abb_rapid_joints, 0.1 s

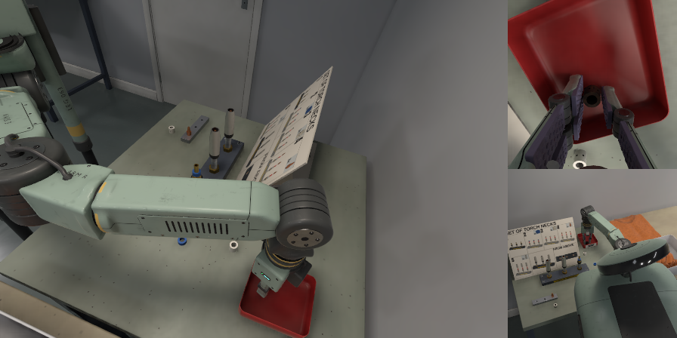R joints 26 98 -89 54 -84 95 -143, 895 12 25, 0 0 -100, -16 -99 0, 21. Torso joints 617. Base. Camera 899 -192 526, -26 65 -71, 86 49 14
MoveAbsJ [26.2,97.6,-88.8,53.7,-84.5,95.2,-142.8], vmax, fine, tool0;
g_MoveTo 20.6;
Set_torso [617.1];
Set_base [0.0,0.0,0.0];

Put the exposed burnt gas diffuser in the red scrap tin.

g_MoveTo 31.3;
Set_base [-0.1,0.0,0.0];
